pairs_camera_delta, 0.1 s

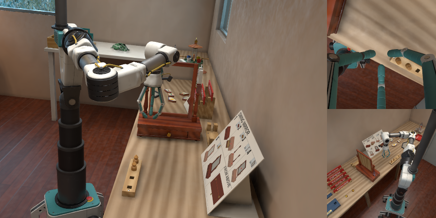R -59 29 1390, -9 92 39, -6 38 -92, 28, tips 0 -20 200, 18 10 199, -18 10 199. Base. Camera 784, 9 -92 -39

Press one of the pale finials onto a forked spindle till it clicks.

position x=-26 y=+63 z=-23 rotation rx=-0.3 ry=-0.1 rz=+0.1 grip=+1 thumb thumb_x=+0 thumb_y=+0 thumb_z=+0 index index_x=+0 index_y=+1 index_z=+0 middle middle_x=+0 middle_y=+0 middle_z=+1 | base forward=+0 left=+0 turn_left=+0.0
